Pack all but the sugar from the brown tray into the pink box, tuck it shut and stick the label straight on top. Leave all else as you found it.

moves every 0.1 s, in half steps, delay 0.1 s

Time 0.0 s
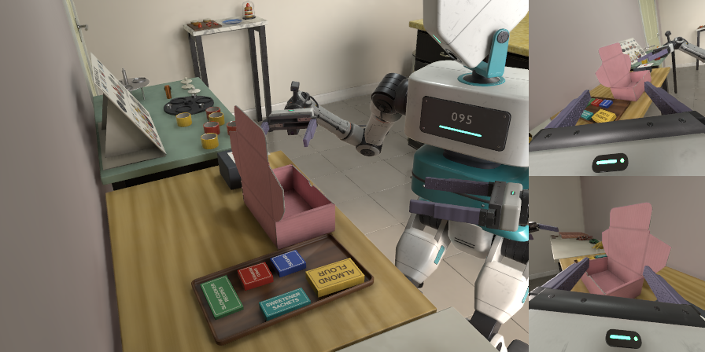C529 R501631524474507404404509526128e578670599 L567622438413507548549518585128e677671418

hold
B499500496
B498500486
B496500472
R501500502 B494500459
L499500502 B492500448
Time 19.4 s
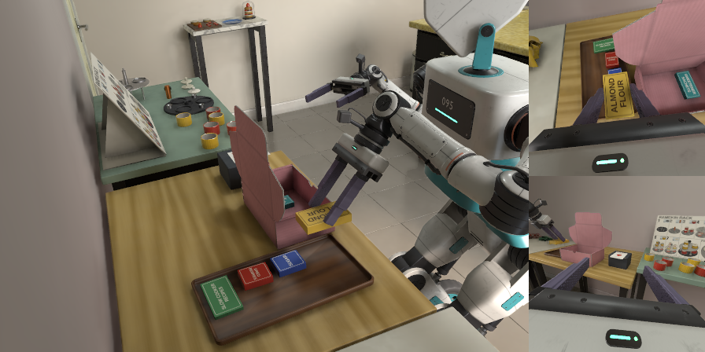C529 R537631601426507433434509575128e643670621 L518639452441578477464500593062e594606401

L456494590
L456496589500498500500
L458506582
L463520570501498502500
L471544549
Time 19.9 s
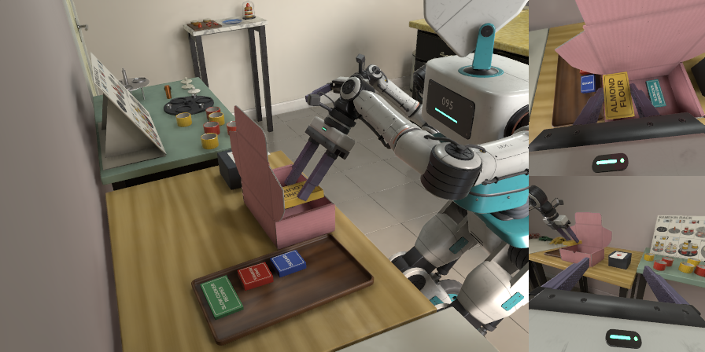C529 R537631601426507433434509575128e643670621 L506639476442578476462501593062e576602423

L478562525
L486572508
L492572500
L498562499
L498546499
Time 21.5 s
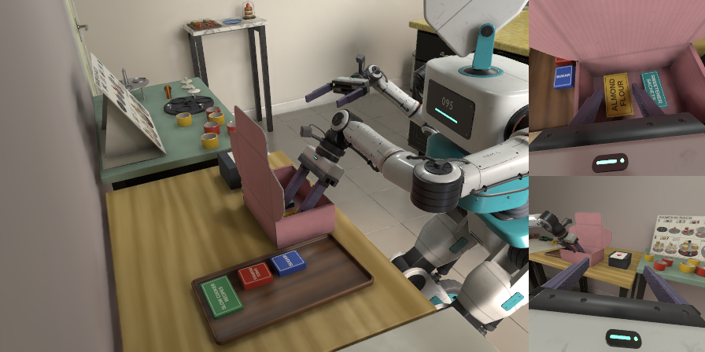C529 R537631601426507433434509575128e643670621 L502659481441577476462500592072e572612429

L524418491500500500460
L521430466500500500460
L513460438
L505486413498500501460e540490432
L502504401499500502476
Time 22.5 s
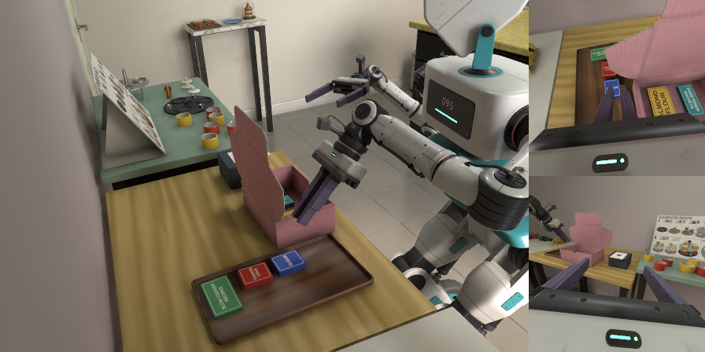C529 R537631601426507433434509575128e643670621 L507643447439575476463500593016e591607403

L481516403
L472518406499500502500
L459518412
L445518421499500502500
L429516438499502502500e486502508
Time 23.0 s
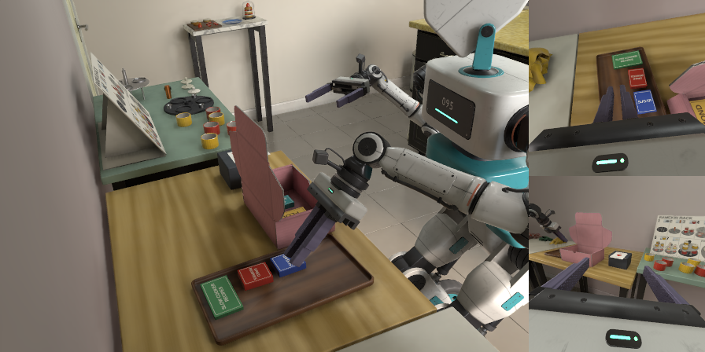C529 R537631601426507433434509575128e643670621 L500647420438574476464500593016e603611394

L418512458499502502500
L410504485499500504500
L405500512499500504500
L413504524
L427514528499500502500
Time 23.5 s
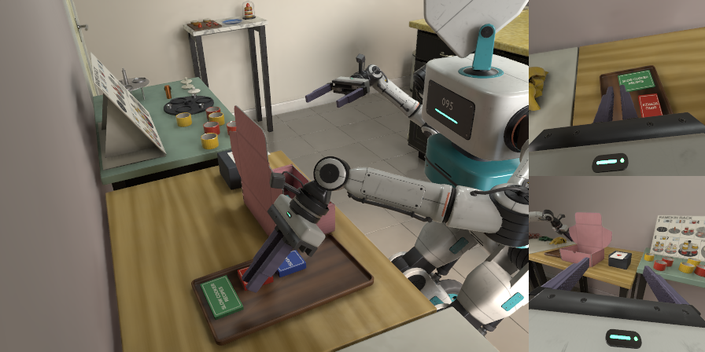C529 R537631601426507433434509575128e643671621 L478650411436573476464500593016e591612403

L452522521
L475522514499502502500
L490512507
hold
hold
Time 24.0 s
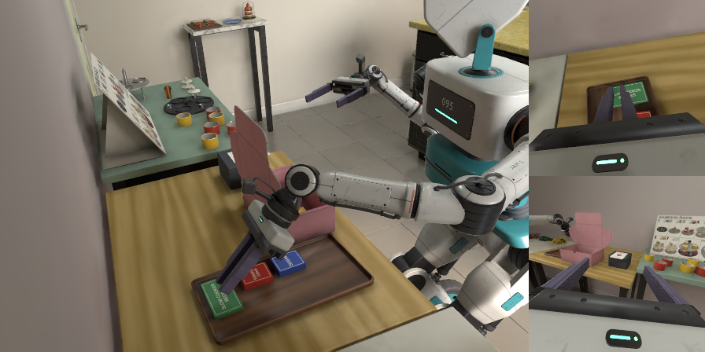C529 R537631601426507433434509575128e643671621 L466655415435572476465500594016e583613412

hold
L494516500500498500500
L488532502
L488540502
L492534500
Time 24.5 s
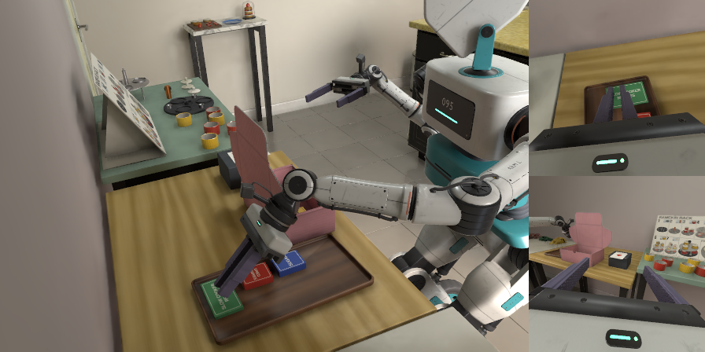C529 R537631601426507433434509575128e643671621 L465658415435572475464500593016e581615413

L497520497500498500500
L502508493
L506506486500498500500
L508506479
L510506478499498498500
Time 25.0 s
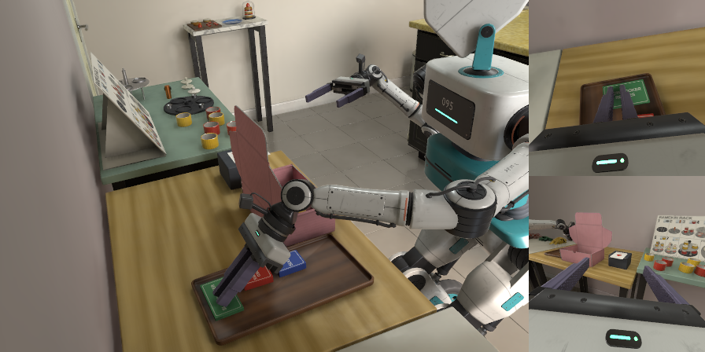C529 R537631601426507433434509575128e643671621 L464663414435572475463500593015e581617414

L509504481
L507500483500498500500
L503494491500496500540
L498476507500498500540
L491458519500498500540
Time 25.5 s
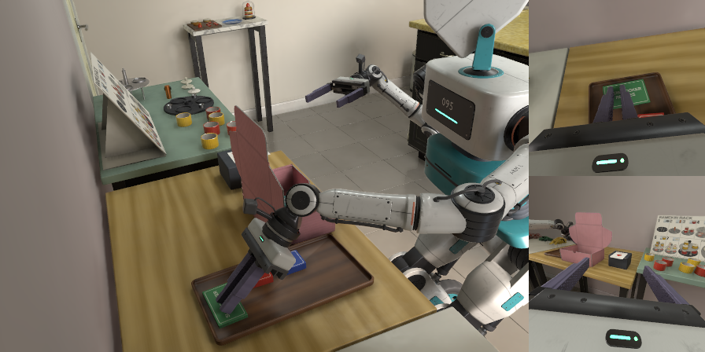C529 R537631601426507433434509575128e643671621 L466663409436572473461500592016e583617412

L490460522500498500540
L493470519499498498540
L495482512500500500540
L499494502500500500540
L500500500500500500540
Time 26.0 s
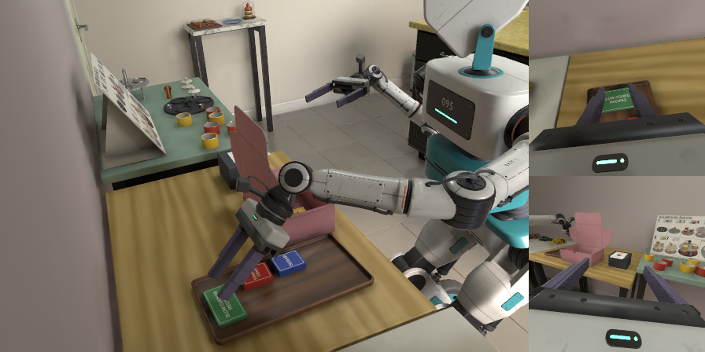C529 R537631601426507433434509575128e643671621 L464654414436572472461500592056e580613415

L500500500500500500540
L500500500500500500531
hold
hold
hold
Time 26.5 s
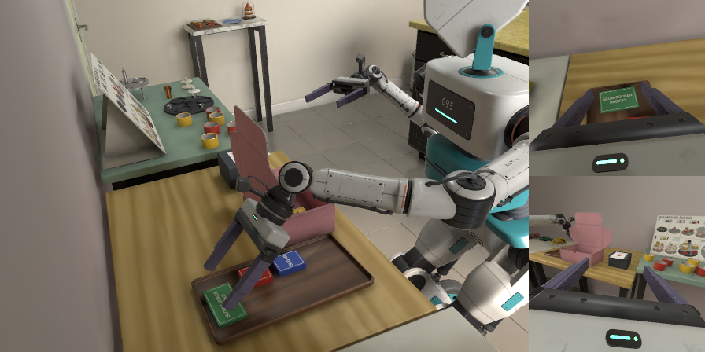C529 R537631601426507433434509575128e643671621 L464654414436572472460500592117e580613415

hold
L500508500
L499520498500498500500
L501530498500496500500
L501536498
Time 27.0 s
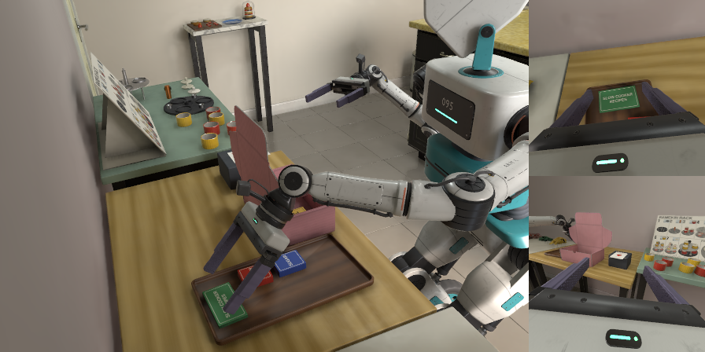C529 R537631601426507433434509575128e643671621 L464657414437572472459500591117e580614415

L499534498500498500500
L499528498
L501520502
L500512500
hold
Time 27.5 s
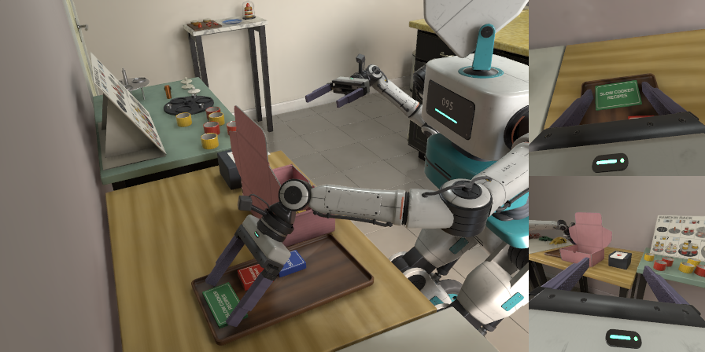C529 R537631601426507433434509575128e643671621 L464664414437572471458500591117e580617416

L500502500
L500500500500500500486
hold
hold
hold
hold
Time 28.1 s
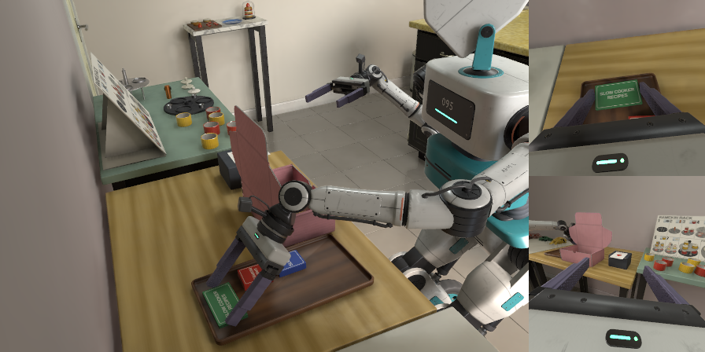C529 R537631601426507433434509575128e643671621 L464665413437572471458500591104e580618416

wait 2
L500492500500500500497
L502484499
L507468496
L512454492
L519444486
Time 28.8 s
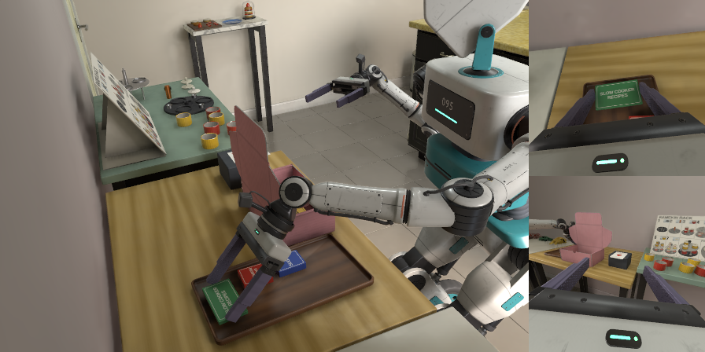C529 R537631601426507433434509575128e643671621 L465661413437572471458500591105e580616415

L522442483
L521452485
L514466490
L507484494
hold
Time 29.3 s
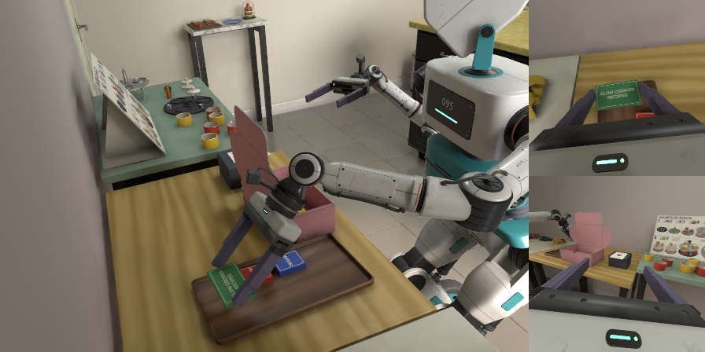C529 R537631601426507433434509575128e643671621 L470647409437572471458500591105e584610410

hold
L515492502
L535484504e529490470
L561482509e545490455
Re498502501 L583488519500502500500e555496448
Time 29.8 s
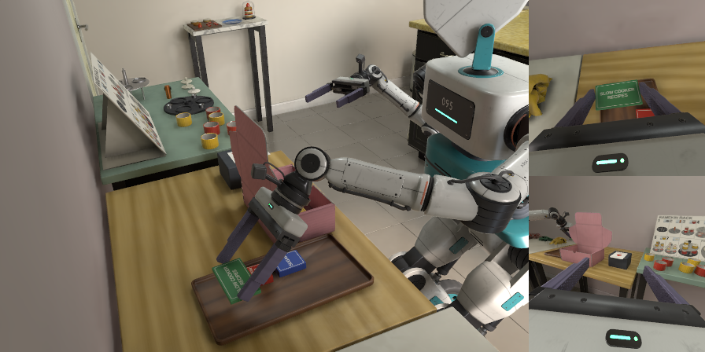C529 R537631601426507433434509575128e643670621 L474645410437572471458500591105e587609407

L596498527e562502448
L598500535
L596500542
L592502550501502498500
L579498562
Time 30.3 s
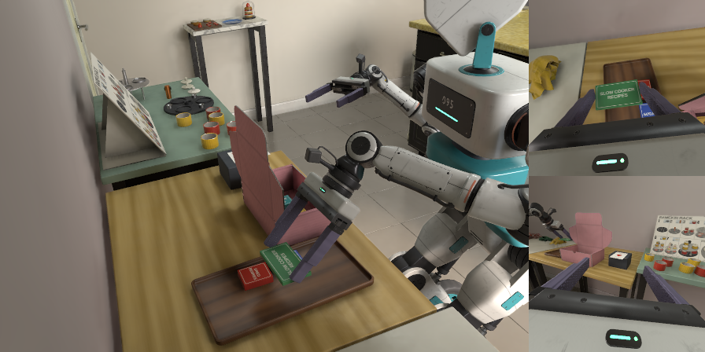C529 R537631601426507433434509575128e643670621 L499643418436571471459500591105e602609394

L562496575
L536496592e461490524
L514494602e441484539
L494494606501502498500
L481494604
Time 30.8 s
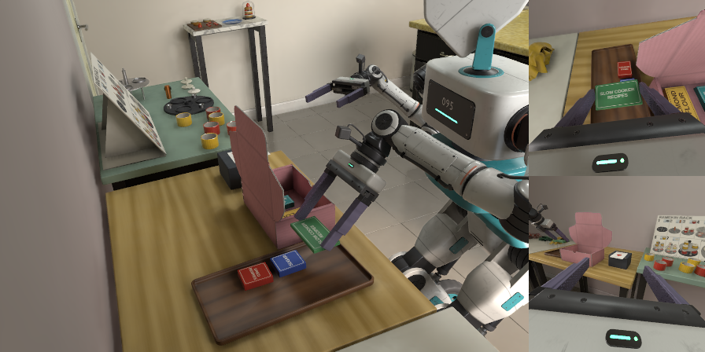C529 R537631601426507433434509575128e643671621 L513642440436571472460500592105e598607398

L472496602
L470494603500502500500
L468494602
L469500597
L470518586
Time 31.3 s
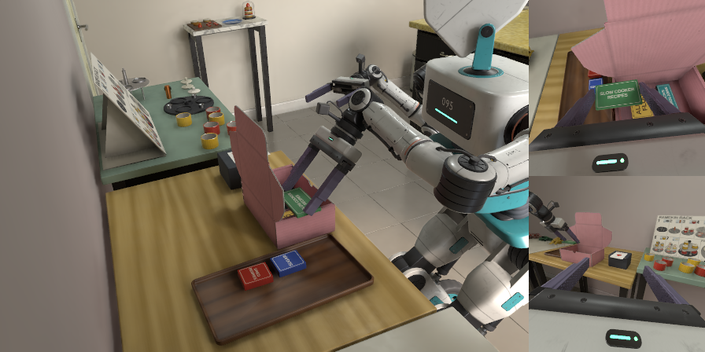C529 R537631601426507433434509575128e643671621 L506640469436572473461500592105e578605419

L472536567
L479558540
L484568517501502502500
L490564503
L496552499
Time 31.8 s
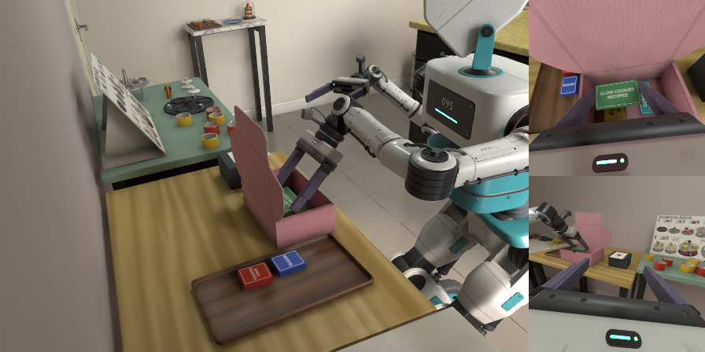C529 R537631601426507433434509575128e643671621 L499652484436572473461500592105e571610433

L498534499
L499518498500500500510
L500506500
hold
hold
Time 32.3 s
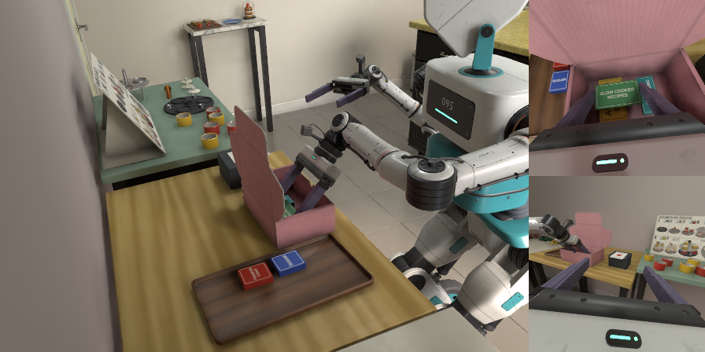C529 R537631601426507433434509575128e643671621 L498660484436572473461500592111e571614433

hold
hold
L507484502
L514462504e499472498
L520438504
L527424498500500500460
